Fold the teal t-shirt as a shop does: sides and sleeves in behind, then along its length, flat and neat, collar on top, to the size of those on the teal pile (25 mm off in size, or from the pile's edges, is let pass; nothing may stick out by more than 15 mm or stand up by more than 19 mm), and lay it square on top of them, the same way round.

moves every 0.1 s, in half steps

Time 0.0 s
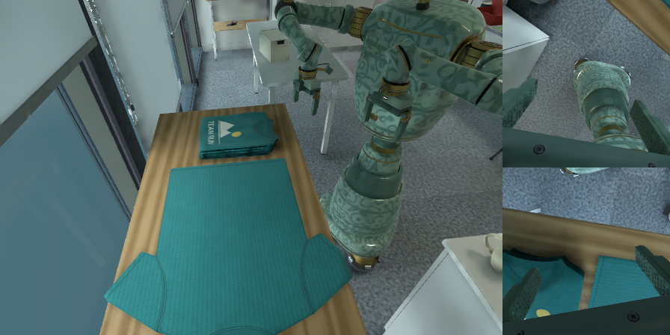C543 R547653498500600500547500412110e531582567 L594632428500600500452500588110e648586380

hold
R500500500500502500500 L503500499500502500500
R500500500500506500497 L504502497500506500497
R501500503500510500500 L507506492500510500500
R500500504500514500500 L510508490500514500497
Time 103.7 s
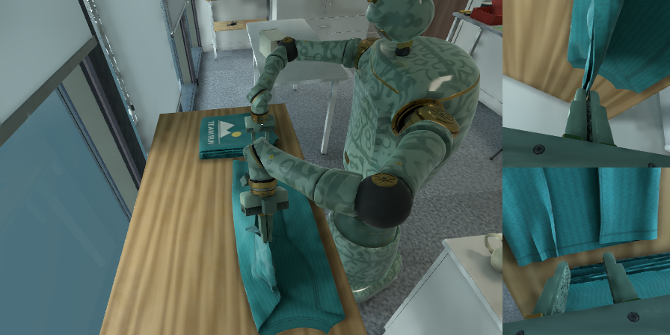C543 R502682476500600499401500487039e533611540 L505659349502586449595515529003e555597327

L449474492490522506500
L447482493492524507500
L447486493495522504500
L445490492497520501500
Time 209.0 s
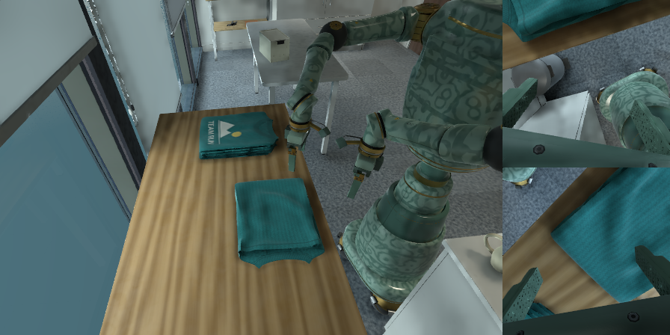C543 R533666434499600496461496408110e565585496 L576668404483598493543514589110e618587349

L498514474494524515500
L498516474494526515500
L498516474495526513500
L497518476495524513500
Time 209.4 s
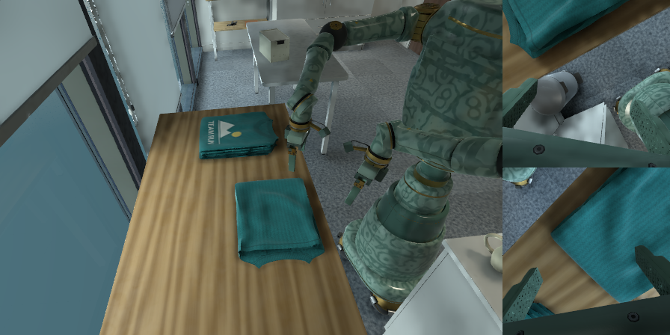C543 R533666434499600496461496408110e565585496 L575672398472596493557522579110e622591344

L495520476495524513500
L495522476495524513500
L494522478495524513500
L492522477494524515500
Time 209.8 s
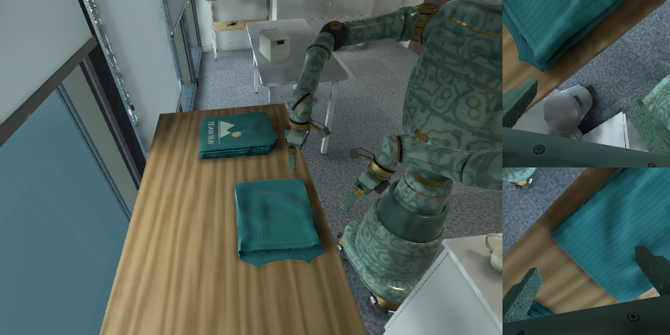C543 R533666434499600496461496408110e565585496 L574677393462592496567531567110e627595339

L491524479494526515500
L490524481495526513500
L489524483495524513500
L488526484495524513500
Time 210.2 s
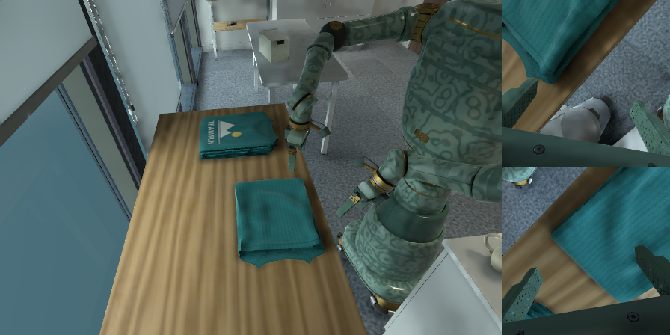C543 R533666434499600496461496408110e565585496 L571682389452588500575541552110e632598336

L488526484495524513500
L486526483495524513500
L487528486497526514500
L484528487496526516500
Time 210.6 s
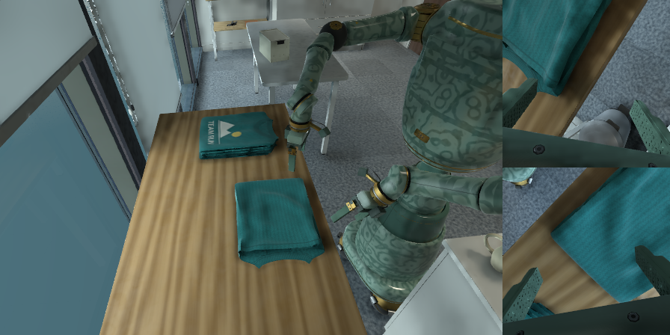C543 R533666434499600496461496408110e565585496 L568688386444583507579550536110e635602334

L483528489494524515500
L482528492495524513500
L482528492495524513500
L481528494495524513500
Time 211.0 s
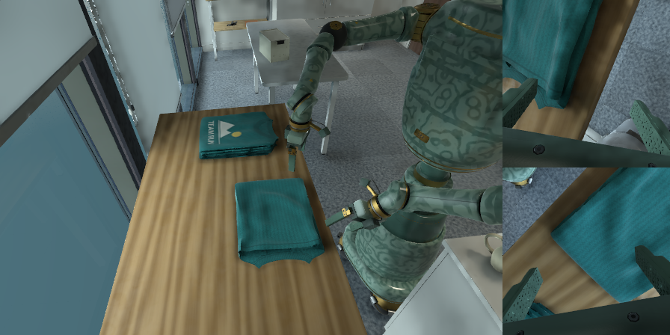C543 R533666434499600496461496408110e565585496 L564694384438577514578559520110e637607334

L481528494495524513500
L481528494497518510500
L481526494499510506500
L481524496
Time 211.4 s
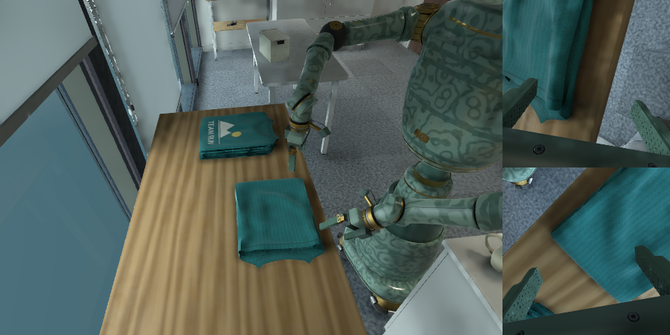C543 R533666434499600496461496408110e565585496 L559700383435574519576564510110e637611337

L484520496
L490514497
L494508499
L496502500
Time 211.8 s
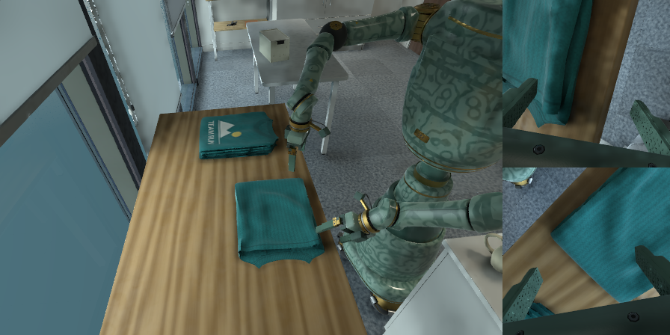C543 R533666434499600496461496408110e565585496 L557703382435574520576564510110e636614339

hold
hold
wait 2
R506500494497502498500
R511504483493504496500
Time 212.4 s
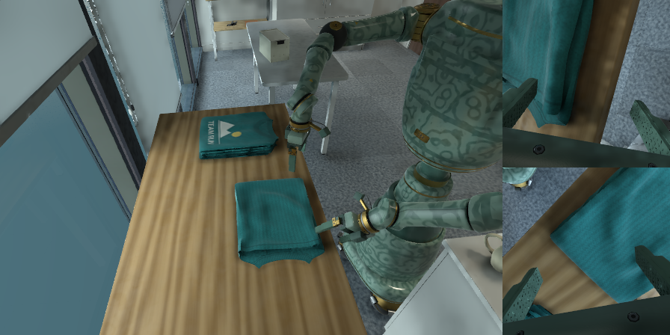C543 R534666433499600495461495408110e565585496 L557703382435574519576564510110e636614339

R517508473487508495500e501504498
R524508461482514492500e501504498
R532508451476518489500e500510500
R539508439472522484500e502512497 L502500501
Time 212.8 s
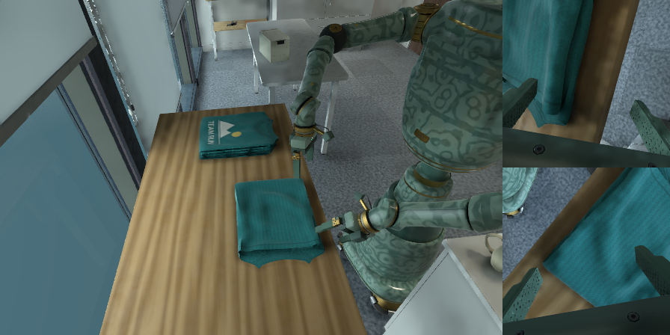C543 R539668424505598480450485415110e565587495 L557703382435574519576564510110e636614339

R542504429467528482500e502514497
R547500421463534477500e503518499
R550494414459542470500e503520499
R548484410456548464500e503522499
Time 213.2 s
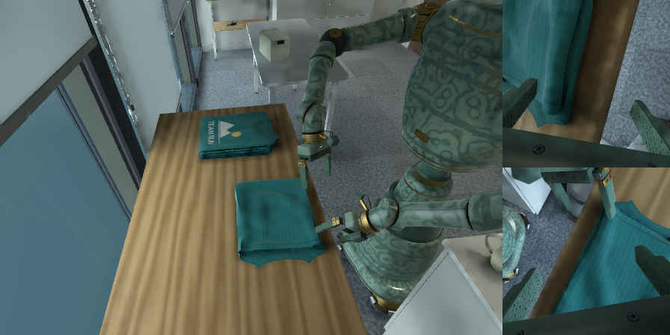C543 R549668407512587452426476437110e566590494 L557703382435574519576564510110e636614339

R542478409454554459500e503526499
R534470411455560454500e504528500
R523466417456568448500e505528498
R510462425457572442500e506530497
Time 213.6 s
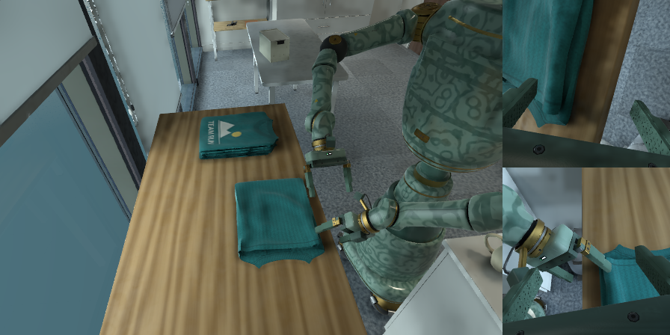C543 R554663390511566426403489476110e567595493 L557703382435574519576564510110e636614339

R494466437458576435500e507532499
R478470453460582432500
R467482473464586429500
R457494490465588430500e510534499
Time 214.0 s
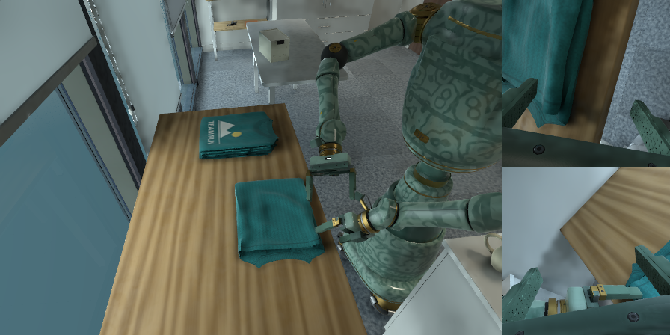C543 R549657380483540410417544535110e568601493 L557703382435574519576564510110e636614339

R453512510468588430500e511534497
R454528529470590431500e513532498
R458544547475590434500e514532496
R468556562479588438500e514530496
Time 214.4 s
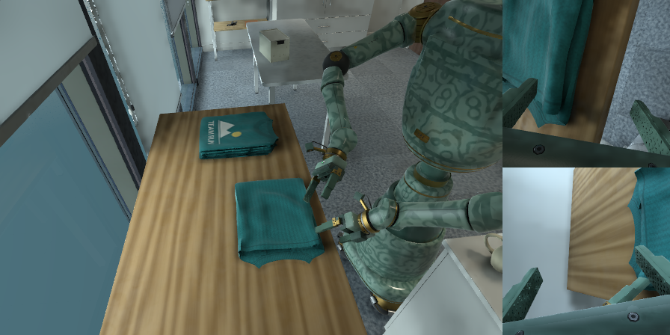C543 R541662385451539422472578556110e571607492 L557703382435574519576564510110e636614339

R480566576485586446500e512530495
R495570587491584451500e512528495
R511568591494580458500e513526493
R524564593499574465500e513524493
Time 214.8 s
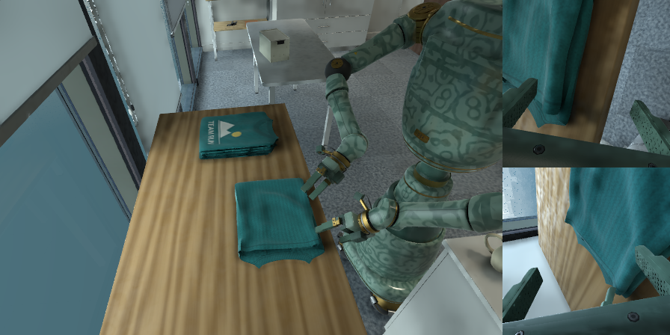C543 R540678405429557459540581543110e573613491 L557703382435574519576564510110e636614339

R534558592503568470500e513524493
R538550588506562476500e513522493
R542540581508554482500e513520493
R542532572511546485500e512518495
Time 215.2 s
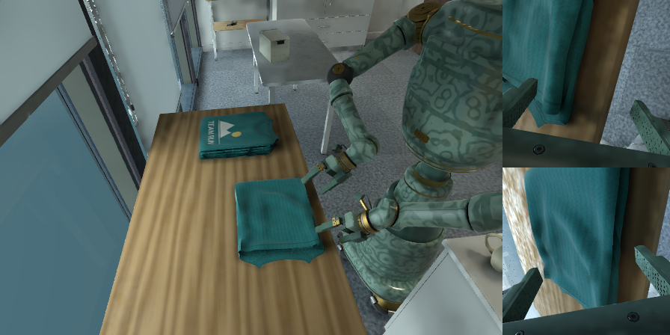C543 R548688423429570492567571523110e575618491 L557703382435574519576564510110e636614339

R542524565513540489500e512516495
R540516556511532492500e510514494
R534510546510526494500e508512498
R528508536509520496500e506510497
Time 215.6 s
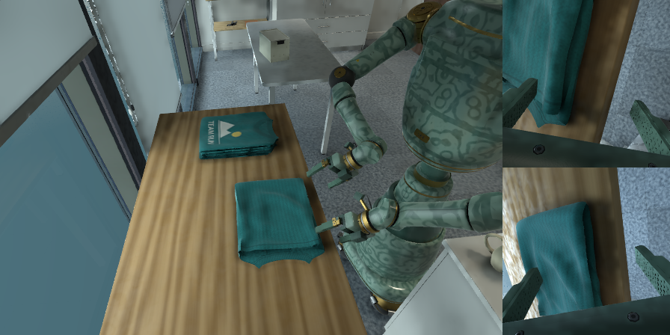C543 R555691433433574512575565513110e577620491 L557703382435574519576564510110e636614339

R522504526508516498500e505508496
R515502518505510498500e505506496
R510502510503506499500
hold
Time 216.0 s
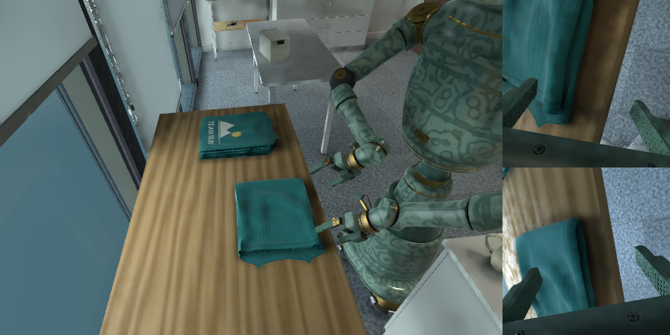C543 R558692437435574519576564510110e578622490 L557703382435574519576564510110e636614339

hold
hold
R489514499 L500500500
R480528498
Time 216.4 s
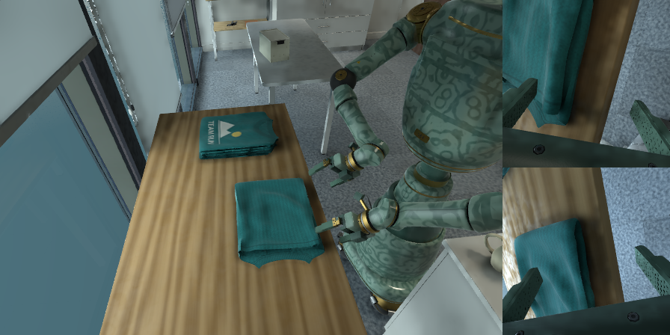C543 R557694437435574519576565510110e579622490 L557703382435574519576564510110e636614339

R474534497 L498500499
R474534497 L498500499
R475536495 L498502499
R477534496 L497502501
